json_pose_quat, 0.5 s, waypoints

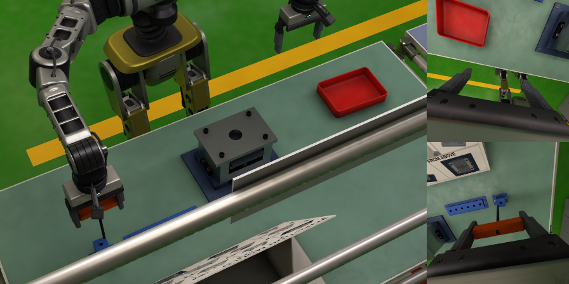R 547 -468 1126, 0 0 -100, -9 -100 0, 89. L 370 221 1134, 0 0 -100, -11 -99 0, 110. Base. Camera 1295 -699 2374, -49 35 -80, 56 83 2
{"right": {"position": [0.547, -0.468, 1.126], "rotation": [0.001, -0.999, 0.046, 0.000], "gripper": 0.089}, "left": {"position": [0.370, 0.221, 1.134], "rotation": [0.001, 0.998, -0.057, 0.001], "gripper": 0.110}, "base": [0.000, 0.000, 0.000]}

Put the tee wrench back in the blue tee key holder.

{"right": {"position": [0.548, -0.473, 1.122], "rotation": [0.000, -0.999, 0.046, 0.000], "gripper": 0.079}, "left": {"position": [0.370, 0.221, 1.135]}}
